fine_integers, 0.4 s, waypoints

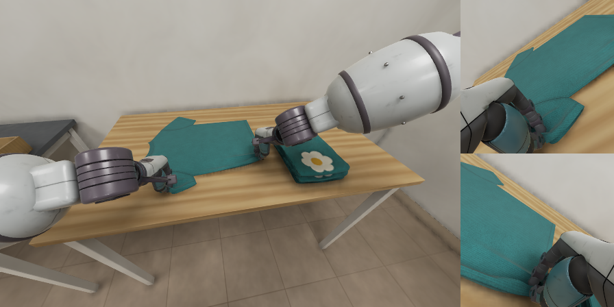R 688 -216 822, 7 -1 -100, 100 -2 7, 0, tips 23 54 151, 32 70 154, 6 65 151. L 596 142 821, 5 0 -100, -100 1 -5, 0, tips 21 -55 150, 31 -69 155, 5 -64 152. Base. Head -10 42. Camera 257 -15 1246, 73 -13 -67, -17 -98 0
68820,-21604,82173,22048,21626,647,0,2322,5388,15055,3199,7028,15446,602,6488,15117,59577,14181,82078,-21894,22015,-558,0,2108,-5466,15016,3137,-6927,15461,523,-6397,15216,0,0,0,-1742,7331

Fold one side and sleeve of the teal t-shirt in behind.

68856,-21609,82327,22056,21636,550,0,2521,7882,13952,2913,4820,14494,635,6078,14913,59713,14166,82575,-21915,22037,-484,0,2520,-7914,13913,2894,-4675,14460,600,-5888,14977,-6,7,0,-1745,7331
